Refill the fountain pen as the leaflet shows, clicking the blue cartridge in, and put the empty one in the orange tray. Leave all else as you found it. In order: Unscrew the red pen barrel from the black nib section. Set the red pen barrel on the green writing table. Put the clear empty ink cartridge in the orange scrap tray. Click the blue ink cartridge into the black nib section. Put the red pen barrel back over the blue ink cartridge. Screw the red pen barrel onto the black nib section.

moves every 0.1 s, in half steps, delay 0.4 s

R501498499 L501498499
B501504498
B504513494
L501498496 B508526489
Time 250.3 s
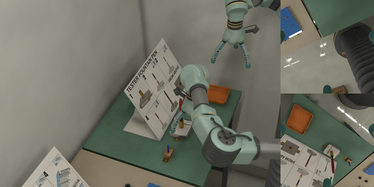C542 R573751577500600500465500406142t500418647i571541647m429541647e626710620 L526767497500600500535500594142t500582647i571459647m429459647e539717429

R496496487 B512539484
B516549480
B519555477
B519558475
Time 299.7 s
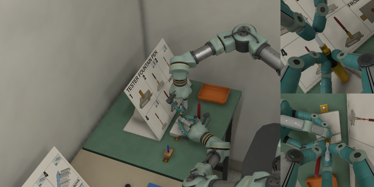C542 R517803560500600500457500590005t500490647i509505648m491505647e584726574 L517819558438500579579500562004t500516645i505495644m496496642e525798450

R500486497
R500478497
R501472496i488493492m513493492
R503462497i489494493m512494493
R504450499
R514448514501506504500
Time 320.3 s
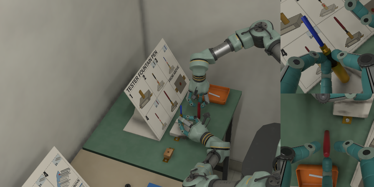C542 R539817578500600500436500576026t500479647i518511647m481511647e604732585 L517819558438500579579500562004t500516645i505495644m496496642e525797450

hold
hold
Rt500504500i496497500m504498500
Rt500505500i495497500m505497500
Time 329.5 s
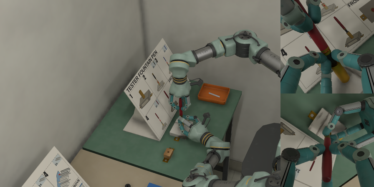C542 R517801560500600500461500408009t500487646i511506646m489506646e585734576 L517819558438501579579500562004t500516645i505495644m496496642e525798450

hold
hold
hold
hold
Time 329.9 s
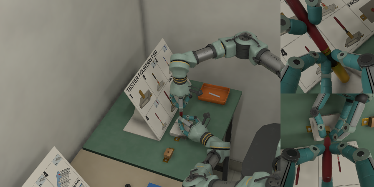C542 R517801560499600500408499462009t500487646i511506646m489506646e586737576 L517819558438501579579500562004t500516645i505495644m496496642e525798450

hold
R500500497500492500500t500505498i494496497m507496497
R500500497500478500500t500499500i499500500m501500500
R500500497500440500500t500498500i501501500m499501500
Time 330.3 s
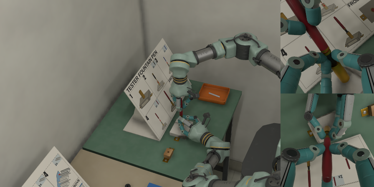C542 R517801560499600500402499478009t500487646i511506646m489506646e586738577 L517819558438501579579500562004t500516645i505495644m496496642e525798450

R503500497501402499500t500498500i502501500m498501500
R503498497501374499500t500497500i503502500m497502500
R501496496500362500500t500495500i505502500m495503500
R500494497500358500500i505502500
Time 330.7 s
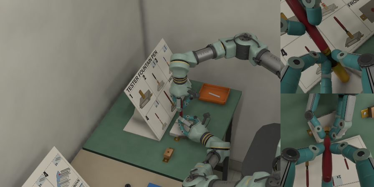C542 R517801560499600500404499471011t500486646i512507646m488506646e586738576 L517819558438501579579500562004t500516645i505495644m496496642e525798450

R500496497500356500500
R503496497500356500500m498501500
R501496499500354500500i501501500
R503496497500354500500
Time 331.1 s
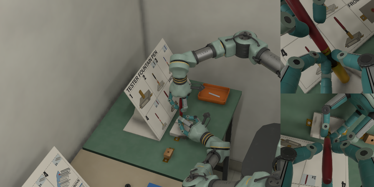C542 R517801560500600500443500418020t500481646i516509646m484509646e585735576 L517819558438500579579500562004t500516645i505495644m496496642e525798450

R501496496500354500500
R500494497500356500500
R501496496500356500500
R501496499500356500500
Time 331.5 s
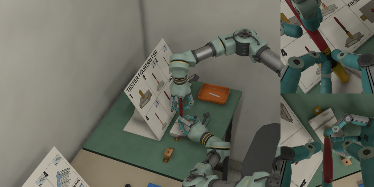C542 R517801560500600500519500402025t500480646i518510646m482510646e585732576 L517819558438500579579500562004t500516645i505495644m496496642e525798450

R503496497500356500500
R500496497499354501500
R501496496499354501500
R501496496500354500500
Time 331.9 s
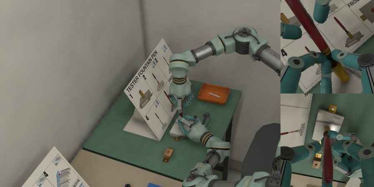C542 R517801560501600500584499445025t500480646i519510646m482510646e584729575 L517819558438500579579500562004t500516645i505495644m496496642e525798450

R501496499501356501500
R500496497500356500500
R501496499500356500500
R500496497500356500500
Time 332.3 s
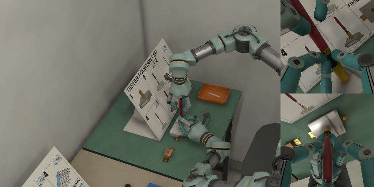C542 R517801560500600500597500523025t500480646i519510646m482510646e584727574 L517819558438500579579500562004t500516645i505495644m496496642e525798450

R503494497500356500500
R503496497500354500500
R503496497500354500500
R501496496500354500500
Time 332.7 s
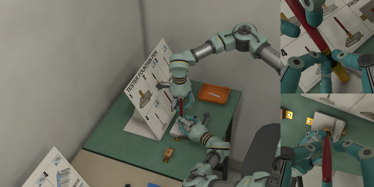C542 R517801560500600500552500586025t500480646i519510646m482510646e584725574 L517819558438500579579500562004t500516645i505495644m496496642e525798450

R501496496500362500500
R500496497500400500500
hold
R501496499500476500500
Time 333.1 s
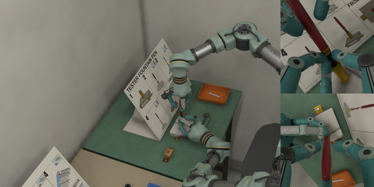C542 R517801560500600500474500597025t500480646i519510646m482510646e584724573 L517819558438500579579500562004t500516645i505495644m496496642e525798450

hold
R503496497500498500500
hold
Rt500504500i496498500m504498500
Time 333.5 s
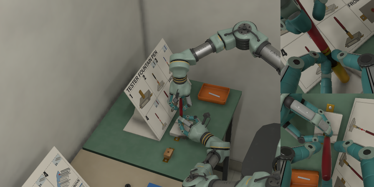C542 R517800560500600500429500571025t500480646i519510646m482510646e584723573 L517819558438500579579500562004t500516645i505495644m496496642e525798450

R500498497
hold
Rt500504500i496498500m504498500
Rm504498500
Rt500501500i499499499m502499499
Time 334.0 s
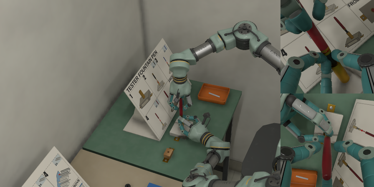C542 R517800560500600500428500569024t500481646i518510646m482510646e584723573 L517819558438500579579500562004t500516645i505495644m496496642e525798450

Rt500505498i492496496m508496496
Rt500510495i487493492m513493492
R503496497500524500500t500508496i489494495m510494495
R501496496500568500500t500509495i489493494m512493493
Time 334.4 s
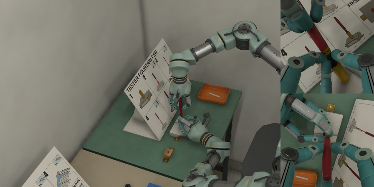C542 R517800560500600500428500569014t500485646i513508646m487507646e584723573 L517819558438500579579500562004t500516645i505495644m496496642e525798450

R501496496500608500500
R501496496500632500500
R501496499500642500500t500510495i487493492m513492492
R501496499500646500500t500512494i485492491m515491491
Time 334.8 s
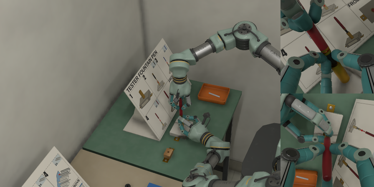C542 R517801560500600500429500571010t500487646i511506645m489506645e584723573 L516819558438500579579500562004t500516645i505495644m496496642e525798450

R501496499500648500500t500513493i483491489m517490489
R501496496501648499500m516490489
R501496496501648499500
R501496496501648499500
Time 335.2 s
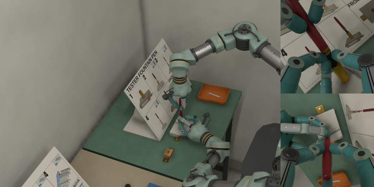C542 R517800560500600500486500599010t500487645i511506645m489506645e584724573 L516819558438500579579500562004t500516645i505495644m496496642e525798450

R501496496501648501500
R501496499501648501500
R503498497500648500500
R500496497500646500500
